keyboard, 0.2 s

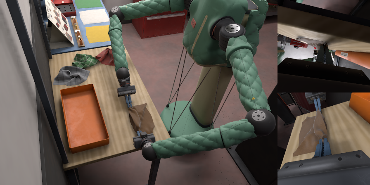R 2 1135 981, 24 50 -84, -96 0 -27, 3. L 63 1134 780, -23 49 84, -96 0 -27, 3. Base. Camera 2011, 4 72 70, 100 -5 0

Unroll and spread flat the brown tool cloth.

R> f1 z3 L> f1 x1
